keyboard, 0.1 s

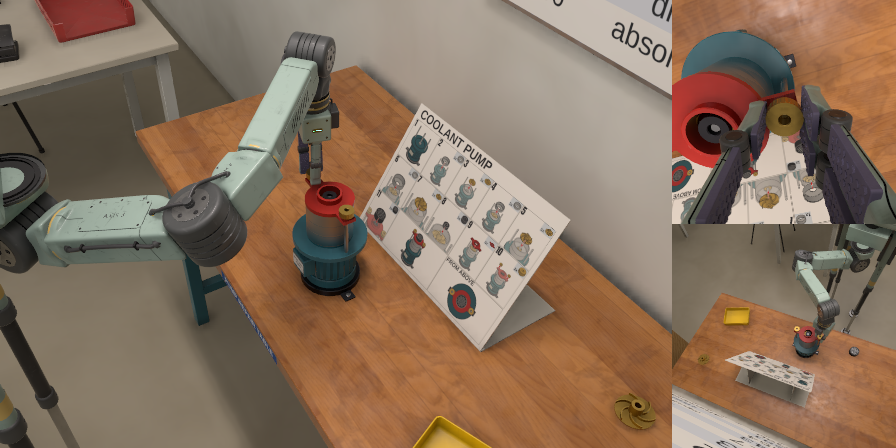R -43 826 1041, -1 100 0, -24 0 97, 26. Base. Camera 1809, 0 68 73, 100 0 0

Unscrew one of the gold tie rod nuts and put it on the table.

> q13 x4
